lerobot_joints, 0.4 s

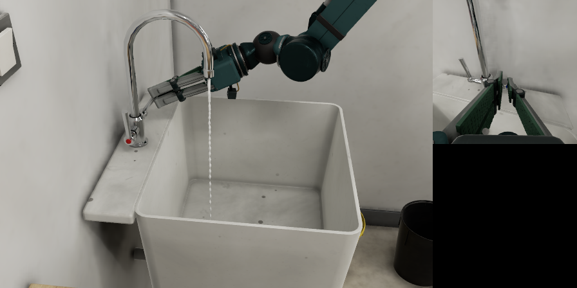R joints 23 44 148 55 42 -62, 1045 -256 419, 90 21 -38, 22 -97 0, 13. Torso joints 174. Camera 756 856 1018, 10 -83 -55, -99 -13 0
{"j1.pos": 23.2, "j2.pos": 44.3, "j3.pos": 147.6, "j4.pos": 55.0, "j5.pos": 41.6, "j6.pos": -62.5, "grip.pos": 8, "t1.pos": 173.6}

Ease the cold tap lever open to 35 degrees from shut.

{"j1.pos": 23.2, "j2.pos": 44.2, "j3.pos": 147.5, "j4.pos": 54.4, "j5.pos": 41.9, "j6.pos": -62.0, "grip.pos": 22, "t1.pos": 173.5}
